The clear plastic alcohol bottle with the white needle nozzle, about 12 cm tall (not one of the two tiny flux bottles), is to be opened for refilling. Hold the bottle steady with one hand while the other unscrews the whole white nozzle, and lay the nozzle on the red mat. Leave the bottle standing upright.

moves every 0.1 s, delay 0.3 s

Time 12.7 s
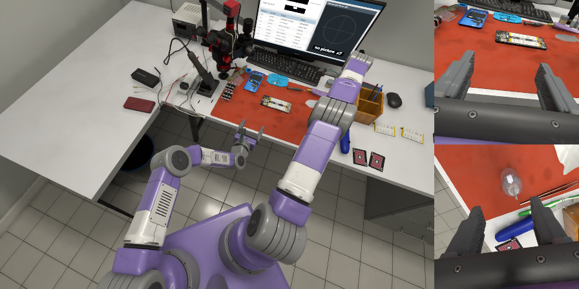C560 R621674397504600506556493583060e576606332 L546698391545517588589500455080e467638316

hold
hold
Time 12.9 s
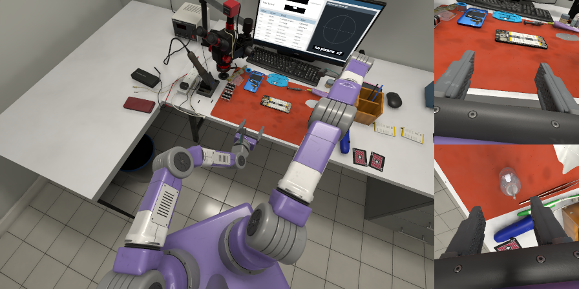C560 R622675397504600506556493583060e576608333 L546699391545517588589500454080e469640315

hold
R501508501500500500496
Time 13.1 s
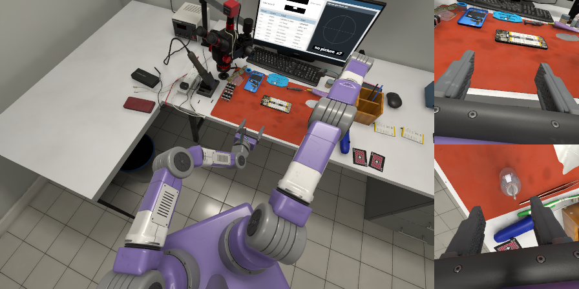C560 R622675397504600506556493583060e576608333 L546699391545517588589500455080e469640315

R501517502
R502525503
R502528502
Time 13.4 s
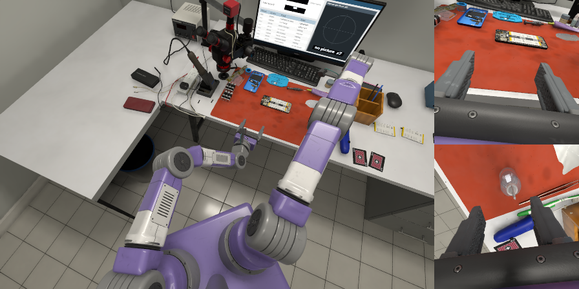C560 R622675397504600506555493583060e576608333 L546699391545517588589500455080e469640315

R502528502
R501524502501500500490
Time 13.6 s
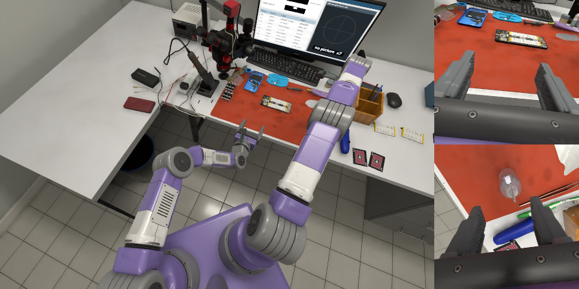C560 R622678397504600506556493583060e577610333 L546699391545517588589500455080e469640315

R500519502
R500513501
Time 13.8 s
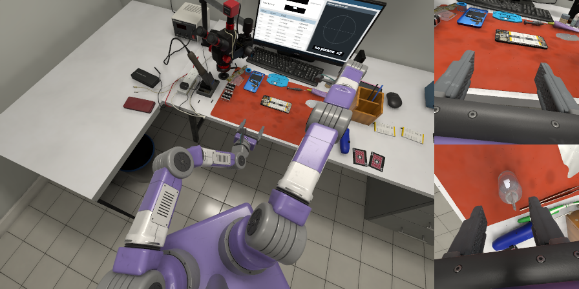C560 R623684398504600506556493583056e577614334 L546699391545517588589500455080e469640315

R501507501
hold
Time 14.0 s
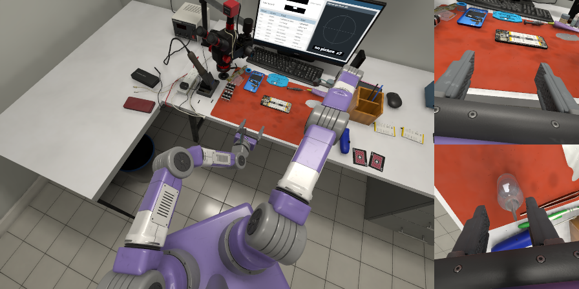C560 R623690398504600506556493583046e578617334 L546699391545517588589500455080e469640315

hold
R499500500500500500460
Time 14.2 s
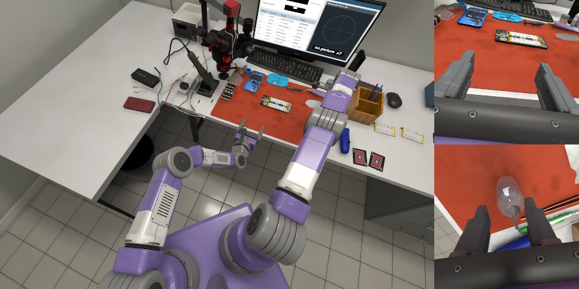C560 R623693398504600506556492583046e578619335 L546699391545517588589500455080e469640315

R499500500500500500460
R500500500500500500460
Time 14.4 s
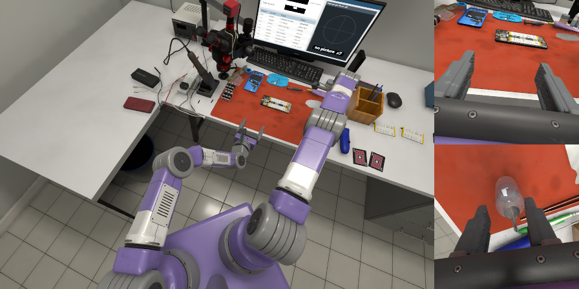C560 R623693398504600507556492583046e578620335 L546699391545517588589500455080e469640315

hold
R500500500500500500460
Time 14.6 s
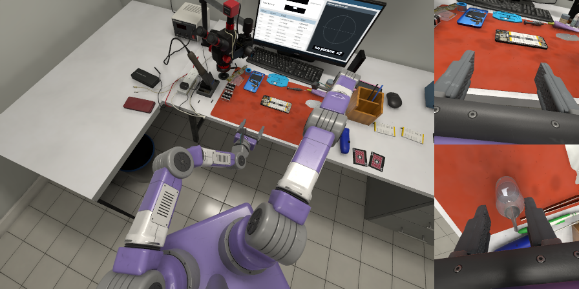C560 R623693398504600507556492583046e578620335 L546699391545517588589500455080e469640315

R500500500500500500472
hold
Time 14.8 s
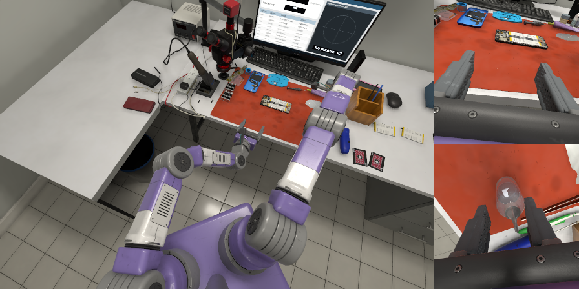C560 R623693398504600507556492583042e578620335 L546699391545517588589500455080e469640315

hold
hold
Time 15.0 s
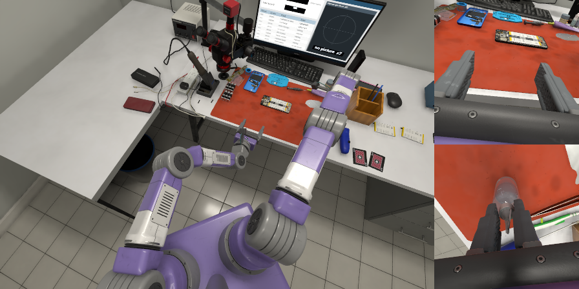C560 R623693398504600507556492583019e578620335 L546699391545517588589500455080e469640315

hold
R496492500500501500500
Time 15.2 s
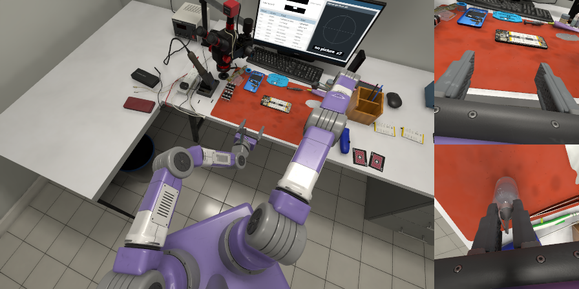C560 R623693398504600507556492583018e578620335 L546699391545517588589500455080e469640315

R490485500499503500500
R478482501499507500500
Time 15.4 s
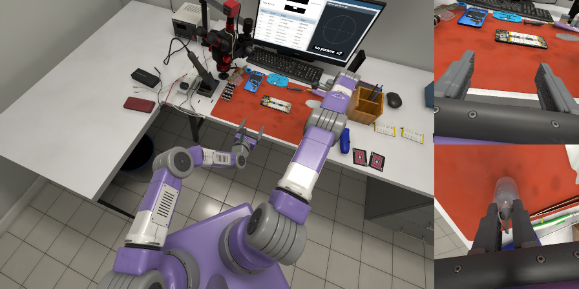C560 R623693398504600507556492583018e578620335 L546699391545517588589500455080e469640315

R467486501499510501500
R459491501499512502500
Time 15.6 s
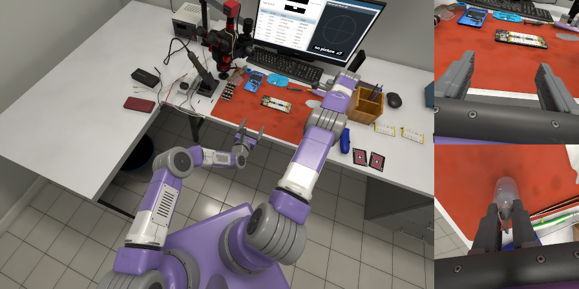C560 R622692398504600507556492582018e577618335 L546699391545517588589500455080e469640315

R455497501499513502500
R454499501499514501500
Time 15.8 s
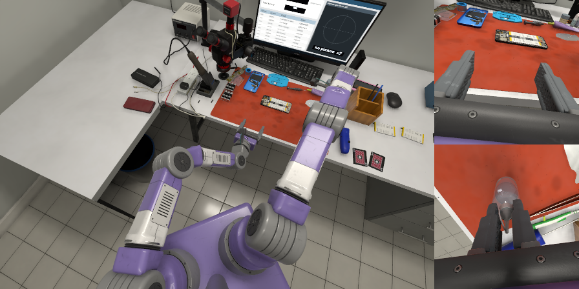C560 R618689399504600506560493580018e574613335 L546699391545517588589500455080e469640315

R454500501499514501500
R454500501499513502500
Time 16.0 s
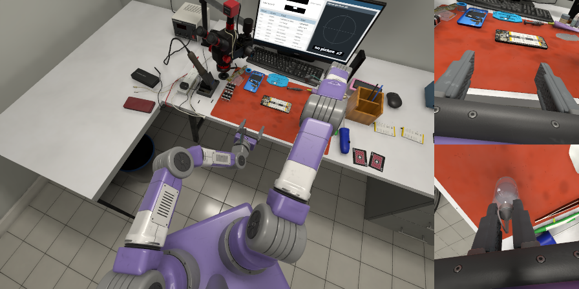C560 R609686399503600505567494574018e569606336 L546699391545517588589500455080e469640315

R454500501499513502500
R454500501498513501500
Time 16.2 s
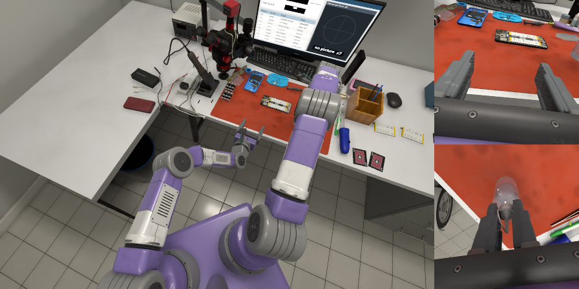C560 R599686400503600504575495566018e563600336 L546699391545517588589500455080e469640315

R454500501498513501500
R454500501499514501500
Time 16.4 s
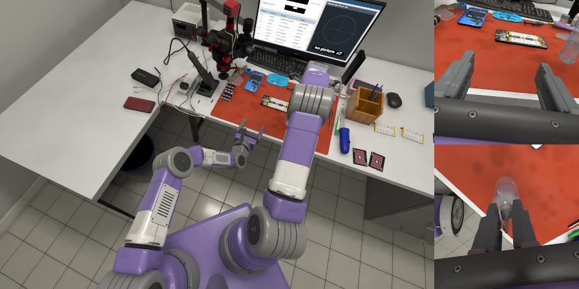C560 R589686400502600503581496559018e558597337 L546699391545517588589500455080e469640315

R455500501499513501500
R457503501499510501500
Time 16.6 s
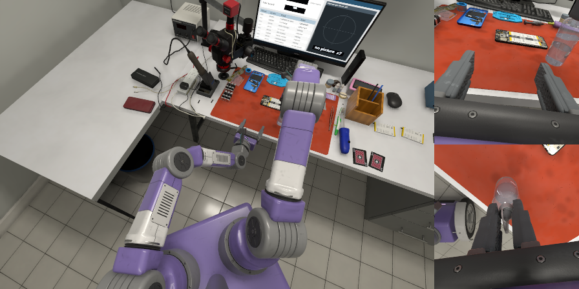C560 R579686400502600502586498550018e552595337 L546699391545517588589500455080e469640315

R462507501499506501500
R473512502
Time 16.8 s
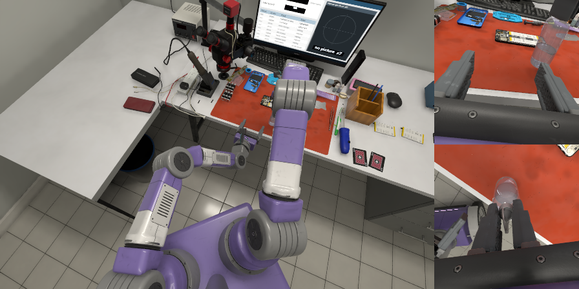C560 R569686401501600501591499541018e546593337 L546699391545517588589500455080e469640315

R484515501
R493513500
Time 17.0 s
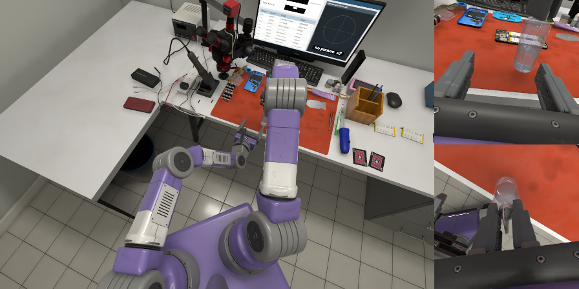C560 R559687401500600500594500533018e541593338 L546699391545517588589500455080e469640315

R498509500
R500504500
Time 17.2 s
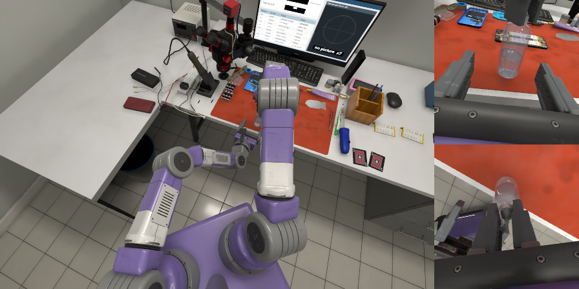C560 R553689401500600500595500531018e538594338 L546699391545517588589500455080e469640315

hold
hold
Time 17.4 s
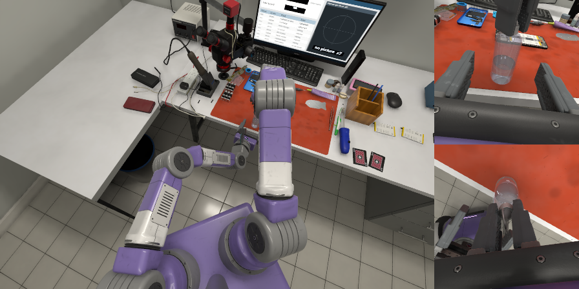C560 R551693401500600500595500532018e537595339 L546699391545517588589500455080e469640315

hold
R501500500500501500500
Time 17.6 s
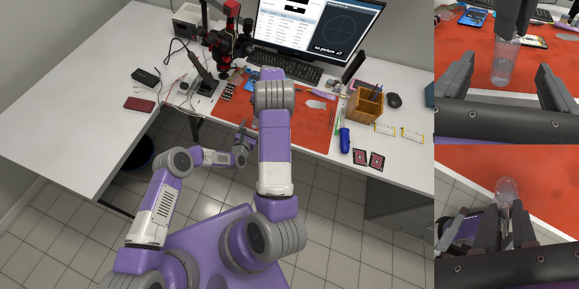C560 R551694402500600500595500531018e537596339 L546699391545517588589500455080e469640315

hold
hold
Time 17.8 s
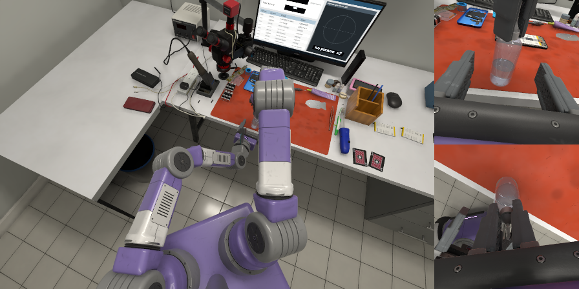C560 R551694401500600500595500532018e537596339 L546699391545517588589500455080e469640315

hold
hold
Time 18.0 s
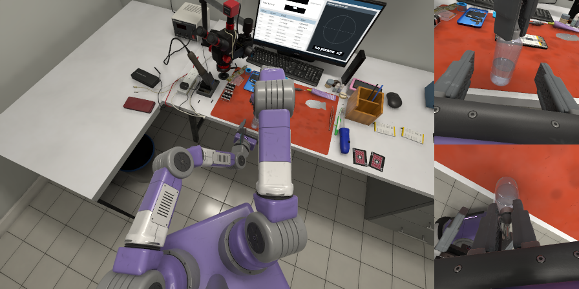C560 R551694402500600500595500531018e537596339 L546699391545517588589500455080e469640315

hold
hold
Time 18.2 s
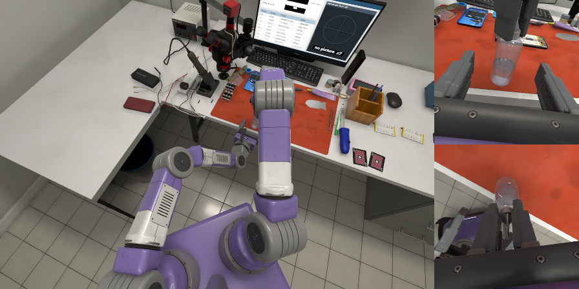C560 R551694402500600500595500531018e537596339 L546699391545517588589500455080e469640315

hold
hold
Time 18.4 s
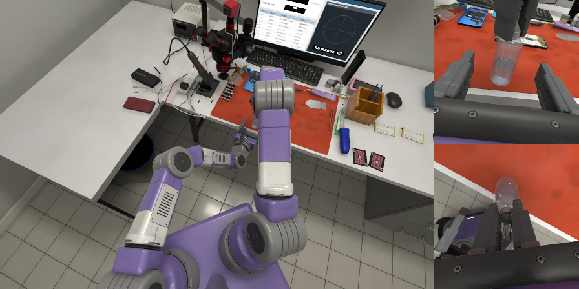C560 R551694401500600500595500531018e537596339 L546699391545517588589500455080e469640315

hold
hold
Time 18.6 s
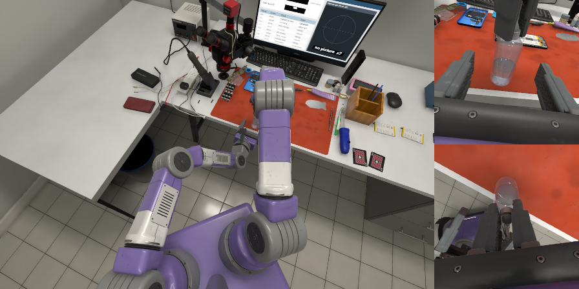C560 R551694401500600500595500531018e537596339 L546699391545517588589500455080e469640315

hold
hold
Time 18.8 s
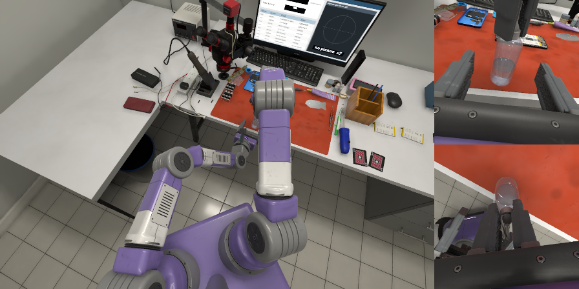C560 R551694401500600500595500531018e537596339 L546699391545517588589500455080e469640315

hold
hold
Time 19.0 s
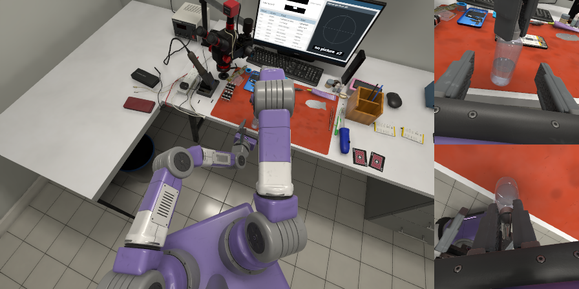C560 R551694401500600500595500531018e537596339 L546699391545517588589500455080e469640315

hold
hold
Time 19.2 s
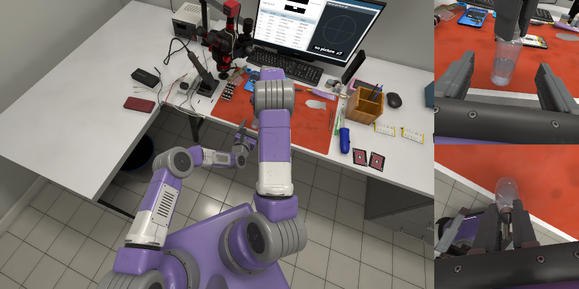C560 R551694401500600500595500531018e537596339 L546699391545517588589500455080e469640315

R500500500500500500505 L504504508
R500501500500500500518 L508508518500500500496
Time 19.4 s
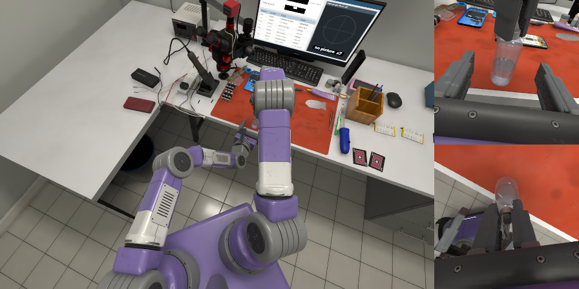C560 R551694401500600500595500531018e537596339 L546699391545517588589500455080e469640315

L511510523
L511510524500500500496
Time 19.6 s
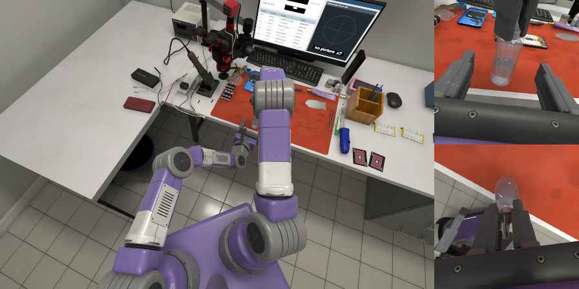C560 R551694401500600500595500531018e537596339 L546699391545517588589500455080e469640315

L509508519
L506505513500500500496
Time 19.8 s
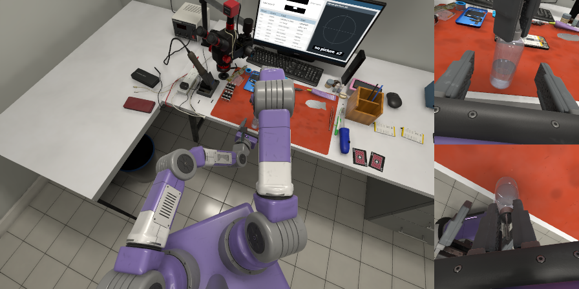C560 R551694402500600500595500531022e537596340 L548701395545517588589500455080e472643314

R499499500 L503503507
R499498500 L501501502500500500496
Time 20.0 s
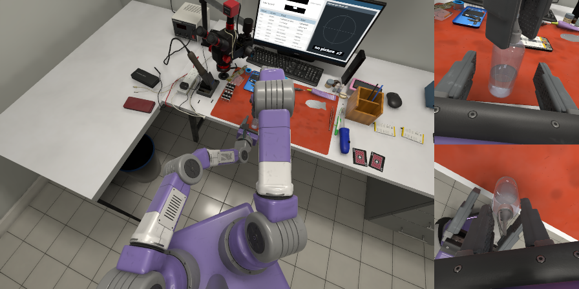C560 R551694401500600500595500531036e537596339 L550703400545517588589500455076e476648312

hold
hold
